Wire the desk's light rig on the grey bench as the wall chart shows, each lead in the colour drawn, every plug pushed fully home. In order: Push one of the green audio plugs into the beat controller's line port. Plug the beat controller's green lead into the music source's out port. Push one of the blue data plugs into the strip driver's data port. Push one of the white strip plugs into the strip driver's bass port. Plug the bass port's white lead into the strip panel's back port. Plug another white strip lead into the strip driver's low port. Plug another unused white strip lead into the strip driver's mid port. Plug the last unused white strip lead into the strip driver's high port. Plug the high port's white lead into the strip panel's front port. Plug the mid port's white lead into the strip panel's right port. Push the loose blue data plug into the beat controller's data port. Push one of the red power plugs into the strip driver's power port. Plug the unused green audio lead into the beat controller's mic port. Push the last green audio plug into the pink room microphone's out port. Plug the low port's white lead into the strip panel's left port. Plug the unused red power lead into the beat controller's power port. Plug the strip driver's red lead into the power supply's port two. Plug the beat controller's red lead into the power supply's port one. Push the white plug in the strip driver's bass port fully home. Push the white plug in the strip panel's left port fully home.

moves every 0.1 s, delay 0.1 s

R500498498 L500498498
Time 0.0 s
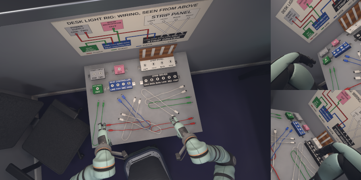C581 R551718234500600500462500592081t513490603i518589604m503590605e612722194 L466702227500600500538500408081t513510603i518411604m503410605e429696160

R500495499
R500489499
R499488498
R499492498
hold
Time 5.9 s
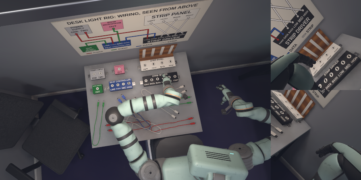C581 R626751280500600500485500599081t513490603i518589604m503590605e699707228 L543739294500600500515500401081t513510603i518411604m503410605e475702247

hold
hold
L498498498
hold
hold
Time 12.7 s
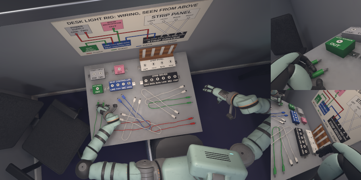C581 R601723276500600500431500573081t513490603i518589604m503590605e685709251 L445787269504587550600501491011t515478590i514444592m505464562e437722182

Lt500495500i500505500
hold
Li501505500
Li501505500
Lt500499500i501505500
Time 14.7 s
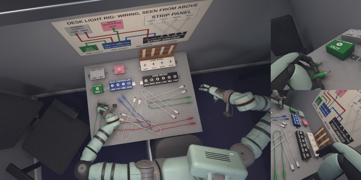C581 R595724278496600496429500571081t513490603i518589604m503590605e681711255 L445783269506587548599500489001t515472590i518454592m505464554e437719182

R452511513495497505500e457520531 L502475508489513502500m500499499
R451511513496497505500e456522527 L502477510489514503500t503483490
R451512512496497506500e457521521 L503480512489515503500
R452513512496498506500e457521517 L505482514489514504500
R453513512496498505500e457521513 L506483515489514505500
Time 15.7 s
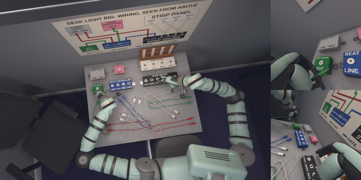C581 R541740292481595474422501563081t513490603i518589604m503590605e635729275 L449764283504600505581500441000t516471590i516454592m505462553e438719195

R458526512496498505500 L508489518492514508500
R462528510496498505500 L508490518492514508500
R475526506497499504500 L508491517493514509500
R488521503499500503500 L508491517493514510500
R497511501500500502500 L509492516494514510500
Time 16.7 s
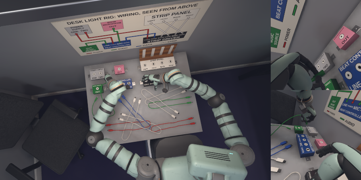C581 R520757298475591466420500559081t513490603i518589604m503590605e615740271 L455757302465592485539500408000t516471590i516454592m505462553e447726219

L507497509497514512500
L507498508497514512500
L506499506498514511500
L505500504499514511500
L504502501499514512500
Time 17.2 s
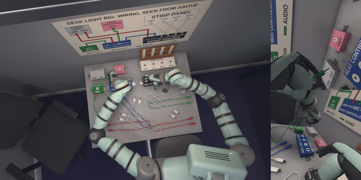C581 R521757298475591466420500559081t513490603i518589604m503590605e615740271 L457757307443581492513500401000t516471590i516454592m505462553e449728223

L504503499500514512500
L503504496500514512500
L503505493501514512500
L502507491502514512500t501483490
L501509490502514511500
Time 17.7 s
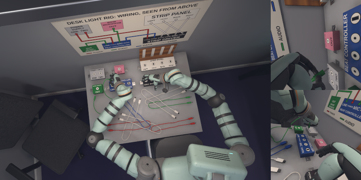C581 R521757298475591466420500559081t513490603i518589604m503590605e615740271 L458760306426566511486501401000t516471590i516454592m505462553e447729218

L500511489502514511500
L500512488503513511500
L500512490503509508500
L500511493502505504500
L500507496
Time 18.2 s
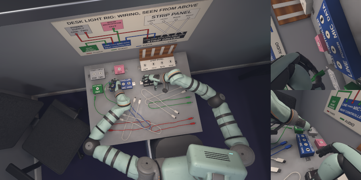C581 R520757298475591466420500559081t513490603i518589604m503590605e615740271 L457766302419551531465501406000t516471590i516454592m505462553e442729208

hold
hold
hold
hold
hold
R502497499 L501497499
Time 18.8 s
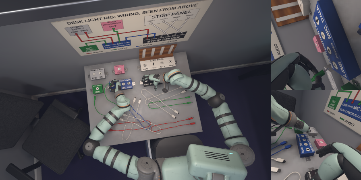C581 R521757298475591466420500559081t513490603i518589604m503590605e615740271 L457768301420550531464501407000t515471590i516454592m505462553e442730207

hold
hold
hold
L503501500500500506500
L504504500501500511500
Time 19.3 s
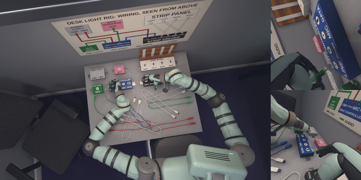C581 R521757298475591466420500559081t513490603i518589604m503590605e615740271 L457768301420550531464501407000t515471590i516454592m505462553e442730207

L503505500501500512500
L503505500501500510500
L503504500501500506500
L502504499
L501504498
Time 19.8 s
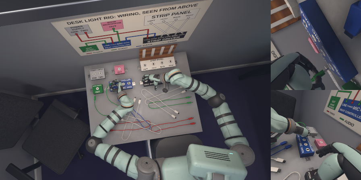C581 R521757298475591466420500559081t513490603i518589604m503590605e615740271 L458770302412535532464496407000t515471590i516454592m505462553e444735210

L501503499e501499503
Le501498503
hold
Lt500487493i503513492m500500499
Lt499492496i502509495
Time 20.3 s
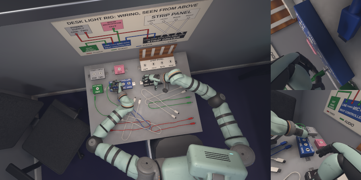C581 R521757298475591466420500559081t513490603i518589604m503590605e615739271 L458772302412535532464496407000t515471590i516454592m505462553e444736210

hold
L501499498
Lt500490495i501510494
L500500497t501489494i501512492
L500501497t501487493i502514491
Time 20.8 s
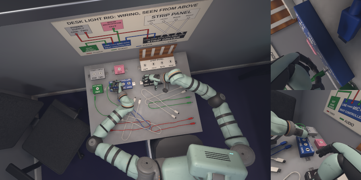C581 R521757298475591466420500559081t513490603i518589604m503590605e615740271 L458772302412535532464496407001t514471590i517454593m505462552e444736210

Lt501485492i502515490
Lt502484490i503516488
Lt503482489i504518486
hold
Lt504479487i505520484m500500501
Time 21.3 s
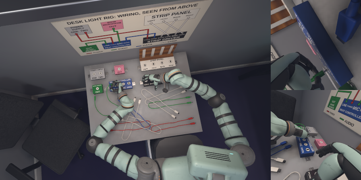C581 R521757298475591466420500559081t513490603i518589604m503590605e615740271 L458773302412535532464496407000t514471590i516454592m505462552e444736210

L500500498501500500500t504475481i506524477
L500502497502500500500t505474480i507525476
L500502497503500500500t505473479
L500503498503500499500i507526475
L500502498503500499500
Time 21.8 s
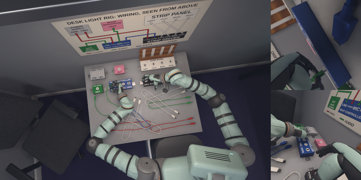C581 R521757298475591466420500559081t513490603i518589604m503590605e615740271 L458774301412534533464500407000t514470590i515453593m505462553e444737209

L500502497503500500500
L500503497
L500503498
L500504498
L500504498
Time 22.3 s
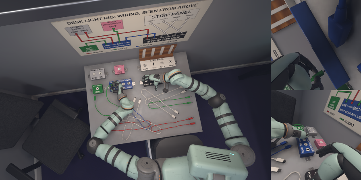C581 R521757298475591466420500559081t513490603i518589604m503590605e615740271 L458774301412533535465504407000t513470590i515453593m505462553e444738208

L500504498
L500505498
L500505498
L500506498
L500506498
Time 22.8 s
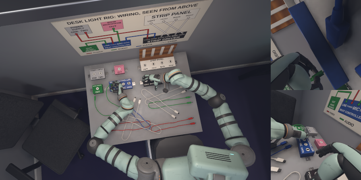C581 R521757298475591466420500559081t513490603i518589604m503590605e615740271 L458775301412533535465504407000t512469590i515453593m505462553e444739208

L500505498
L500504498
hold
L500505498
L500506498
hold
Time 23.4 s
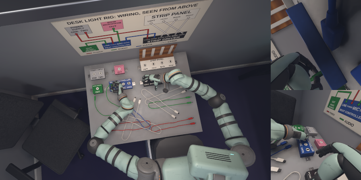C581 R521756298475591466420500559081t513490603i518589604m503590605e615740271 L458776301412533535465504407000t512469590i515453593m505462553e445739208

hold
L500502499t504486491i504516489
L501498499t501500500i500501500
L501498499t500501500i500499500
L502497498t500501500i500498500
L508489495498500501500t500502500i500498500
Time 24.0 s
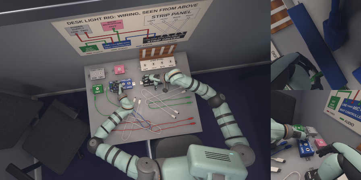C581 R521757298475591466420500559081t513490603i518589604m503590605e615740271 L458776301412534534465503407001t512471590i515452593m505462553e445739208

L514480492496500501500t500503500i500498500
L513475489497496497500t501507500i499492499m500501503
L509476487497492494500m500501506
R501499499 L504481490497489491500t502504500m500501506e502498508
L500486493497487489500i500499499m500500505e504500510
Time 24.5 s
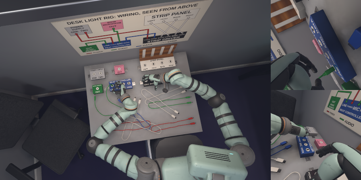C581 R521756298475591466420500559081t513490603i518589604m503590605e615739271 L463767297412539528470500405010t513476590i514445593m505463556e444737209

L497489494498486488500t501500500m500500504e505502509
L496490494498486488500
L495492494499486488500
L494492494500486488500
L493493495500486488500
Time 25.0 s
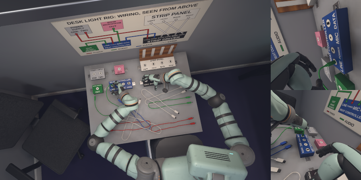C581 R521757298475591466420500559081t513490603i518589604m503590605e615740271 L461762293419559504494500400011t514478590i514444592m505464562e446737212

L493494495500486489500
L492494495501486489500
L492495495502486488500
L491496494503486488500
L491496494504486489500
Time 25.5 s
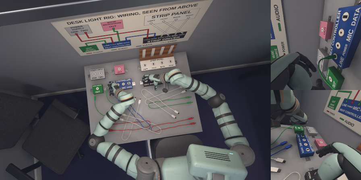C581 R521757298475591466420500559081t513490603i518589604m503590605e615740271 L457761290437576486521499402011t514477590i514444592m505464562e446737213

L491496494504486489500
L490497494504487489500
L490498494505487490500
L490498494506486490500
L490498494506486490500
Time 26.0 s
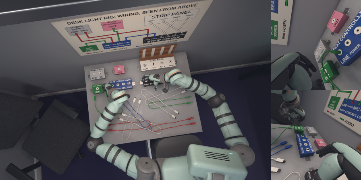C581 R521757298475591466420500559081t513490603i518589604m503590605e615740271 L452760287459589479546500411011t514477590i514444592m505464562e445736211

L490499494507487490500
L490499494508487491500
L490500493508486491500
L490501494508486491500
L490501494508487492500
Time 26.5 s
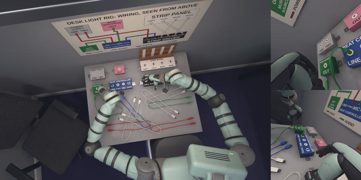C581 R521757298475591466420500559081t513490603i518589604m503590605e615740271 L446761284482597484567500426011t514477590i514444592m505464562e442734205

L490501493509487493500
L490502493510486493500
L490503493510486493500
L490503493510487494500
L491504493510487495500
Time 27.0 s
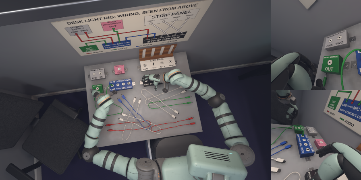C581 R521757298475591466420500559081t513490603i518589604m503590605e615740271 L440763281500600500584500446011t514477590i514444592m505464562e440734198

L491505493511486495500
L491505493511486496500
L491506493511486497500
L492508494512487497500
L493509494512487497500
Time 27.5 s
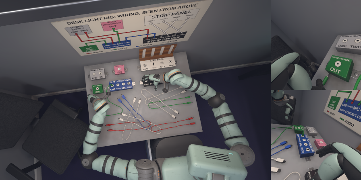C581 R521757298475591466420500559081t513490603i518589604m503590605e615740271 L435767279506598521595500470011t514477590i514444592m505464562e439736189

L493509494512486498500
L494511494512486499500
L495513494512486499500
L496516495511487500500
L497517497507492501500
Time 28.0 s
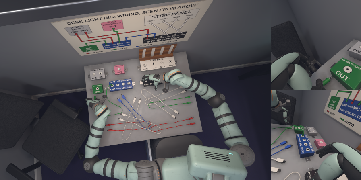C581 R521757298475591466420500559081t513490603i518589604m503590605e615740271 L431774277502590544600500496011t514477590i514444592m505464562e440743183

L498516498503496500500
L500509498
L501501498501500501500
hold
L501498499500500500500
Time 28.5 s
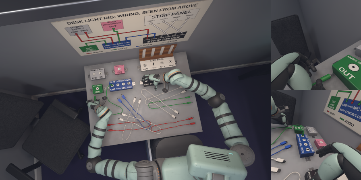C581 R521757298475591466420500559081t513490603i518589604m503590605e615740271 L429781276497586551600501504011t514477590i514444592m505464562e442748181

L501499500
L501503504
L501508507499501499500
L500510507
L500509505
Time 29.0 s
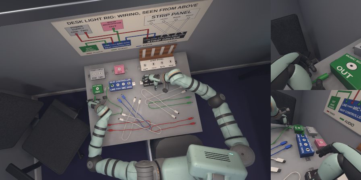C581 R521757298475591466420500559081t513490603i518589604m503590605e615740271 L429783278498587550600500504011t514477590i514444592m505464562e443750183

L501507502
L501503500
hold
hold
hold
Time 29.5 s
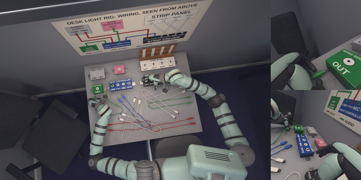C581 R521757298475591466420500559081t513490603i518589604m503590605e615740271 L429787280499587550600500503011t514477590i514444592m505464562e444752184

Lt501495500i501505500
hold
Li500505500
Li500505500
Lt500499500i500505500
Lt500499500i501505500
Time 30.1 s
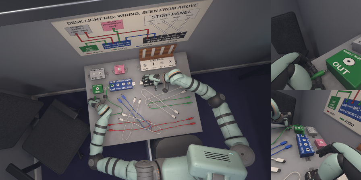C581 R521757298475591466420500559081t513490603i518589604m503590605e615740271 L429787280499587550600500503003t515473590i515450592m505464562e444752184

Lt500498500i500501500
Lt500499499i500503498
Lt500495497i501506496m500500498
Lt501492495i502509494m500500497
L501498499
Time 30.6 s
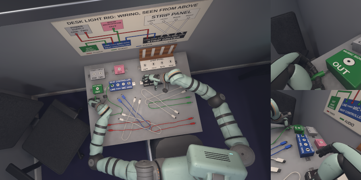C581 R521757298475591466420500559081t513490603i518589604m503590605e615740271 L429787280499587550600500503001t515472590i516453591m505464561e444752184

Lt501491496i502509496m500500497
hold
Lt501492497i501508496m500500497
hold
Lm500500497
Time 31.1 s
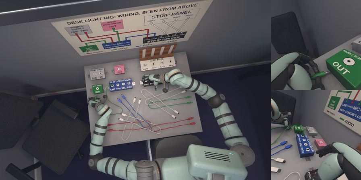C581 R521757298475591466420500559081t513490603i518589604m503590605e615740271 L429787280499587550600500503001t515472590i518454592m505464557e444752184

hold
hold
R492495497 L501491499t502488493i501512492m500499498
R481492495 L501484500499501501500t502486492i501513491
R471491492 L501478501496506501500t503485492i502515491
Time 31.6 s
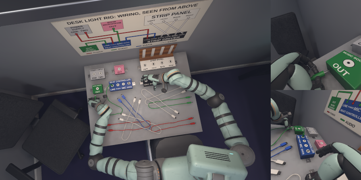C581 R518756297475591466420500559081t513490603i518589604m503590605e614739271 L429785280499587550600500503001t515471590i516454592m505463554e444751184

R464491491 L501474502492511500500t502487493i502513492m500499499
R461493490 L500475504489513501500t503486493i503514492
R462498490 L500478506489514501500i502513492
R473505493 L501480507489514501500t501491496i501508495
R486510495 L502482508489514502500t501492496
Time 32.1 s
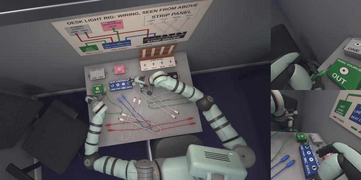C581 R498754293476591465419501559081t513490603i518589604m503590605e595732267 L429774282506594534598500482001t515471590i516454592m505462552e440742187

R496506498 L502483509489515504500
L502484510490515504500i502507496
L502485510490514504500
L502486511490514505500
R501499498 L502488511491514505500
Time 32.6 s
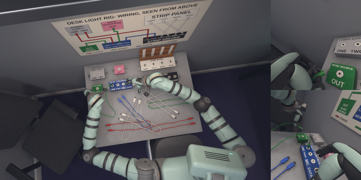C581 R495757293475591466420500559081t513490603i518589604m503590605e592732265 L429766287506599511589500455001t515472590i517454592m505462552e440736196

L503489511491514506500
L503489511491514507500
L503489510491514507500i499508495
L503490510492514507500
L504491510493514508500
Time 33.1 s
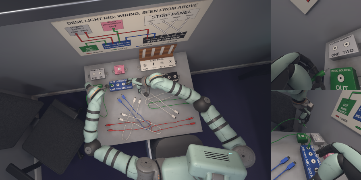C581 R495757293475591466420500559081t513490603i518589604m503590605e592732265 L430761293494600493574500433001t515472590i515454592m505462552e442734206

L504492510493514508500
L503493509493514509500
R502498499 L503493508494514509500
L504493508495514509500
L504495507495514510500
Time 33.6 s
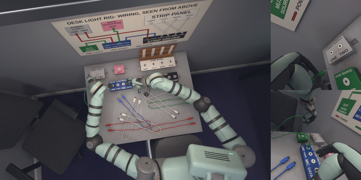C581 R495757293475591466420500559081t513490603i518589604m503590605e592732265 L430758298475596484553500415001t515472590i515454592m505462552e445733213

L503496506495514510500
L504496506496514510500
L504497505496514511500
L504498503497514511500
L504499502498514510500
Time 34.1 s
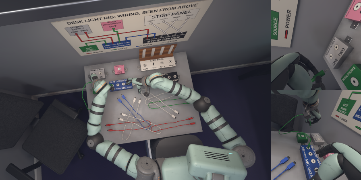C581 R495757293475591466420500559081t513490603i518589604m503590605e592732265 L431757302453587486529500404001t515472590i515454592m505462552e446733215

L503500500498514510500
L503500499498514511500
L503502497499514511500
L502503496500514511500
L502504494500514511500
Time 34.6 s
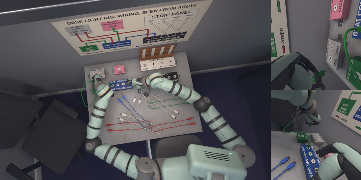C581 R495757293475591466420500559081t513490603i518589604m503590605e592732265 L431758303433575498502500400001t515472590i515454592m505462552e444733210

L502506492501514511500
L502507491502514511500
L502508490502514511500
L502510489503513511500
L501512489503513510500
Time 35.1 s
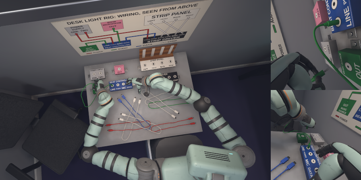C581 R495757293475591466420500559081t513490603i518589604m503590605e592732265 L432763299421558520475500403001t516472590i516454592m505462552e440731199

L501512491502510507500
L501511494501505504500
L501506497501502502500
L501501498
hold
